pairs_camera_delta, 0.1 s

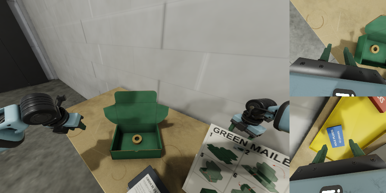R 502 222 540, -1 86 52, 28 50 -82, 69. L -313 146 466, -3 53 85, 100 -2 4, 40. Base. Camera 1327, 0 -86 -52

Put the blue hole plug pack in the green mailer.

R: position x=+7 y=+7 z=+3 rotation rx=+0.0 ry=+0.9 rz=+0.5 | L: position x=+0 y=+0 z=+0 | base forward=+0 left=+0 turn_left=+0.0
